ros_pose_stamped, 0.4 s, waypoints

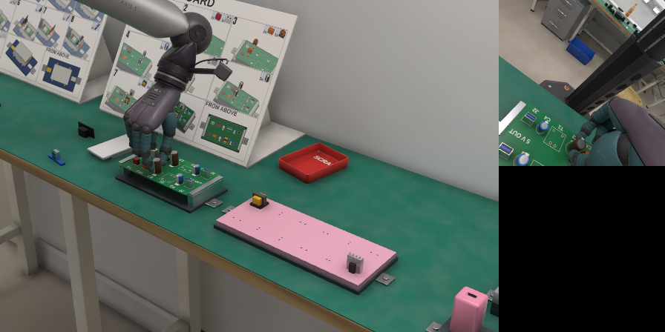R 362 315 55, -1 -1 -100, -64 -77 1, 4, tips 16 33 124, 16 61 125, 7 44 71, -10 41 63, -21 39 57. Camera 523 -934 726, 0 88 -48, 100 0 0
pose: {position: {x: 0.3624, y: 0.3147, z: 0.0548}, orientation: {x: 0.941, y: -0.339, z: -0.003, w: 0.006}}
gripper: {position: 0.0042}
thumb: {thumb_x: 0.0158, thumb_y: 0.0334, thumb_z: 0.1243}
index: {index_x: 0.0157, index_y: 0.0611, index_z: 0.1251}
middle: {middle_x: 0.0067, middle_y: 0.0441, middle_z: 0.0708}
ring: {ring_x: -0.0098, ring_y: 0.0406, ring_z: 0.0628}
little: {little_x: -0.0210, little_y: 0.0393, little_z: 0.0568}

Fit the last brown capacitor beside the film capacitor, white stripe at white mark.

pose: {position: {x: 0.3625, y: 0.3152, z: 0.0513}, orientation: {x: 0.944, y: -0.331, z: 0.001, w: 0.007}}
gripper: {position: 0.0044}
thumb: {thumb_x: 0.0160, thumb_y: 0.0322, thumb_z: 0.1243}
index: {index_x: 0.0156, index_y: 0.0622, index_z: 0.1252}
middle: {middle_x: 0.0066, middle_y: 0.0436, middle_z: 0.0711}
ring: {ring_x: -0.0099, ring_y: 0.0407, ring_z: 0.0631}
little: {little_x: -0.0211, little_y: 0.0393, little_z: 0.0571}
